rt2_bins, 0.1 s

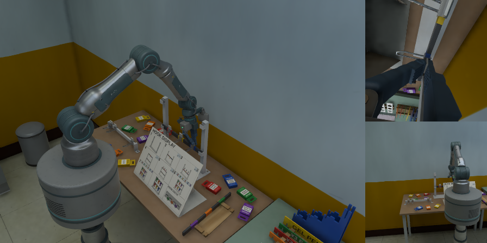R 554 -300 193, -4 -20 -98, 94 -33 3, 3. Base. Camera -685 -928 1240, 73 41 -55, 50 -87 1

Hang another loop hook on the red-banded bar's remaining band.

0 128 128 128 128 128 128 219 128 128 128
